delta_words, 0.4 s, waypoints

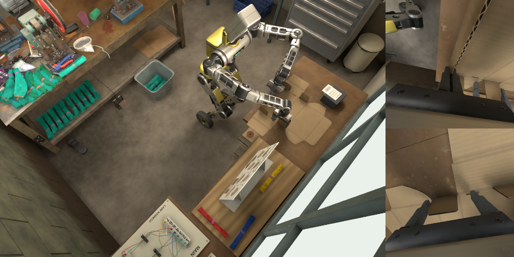R 524 1660 804, 5 100 -5, -72 7 69, 96. L 466 1639 994, -35 86 -36, 73 0 -69, 3. Base. Camera 1697, -4 91 42, 100 5 0

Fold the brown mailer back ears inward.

R left 18 up 33 away 18 tipaway 3 tipleft 3 close 1 L left 1 down 13 away 1 tipaway 1 tipleft 1 close 3 B500500500
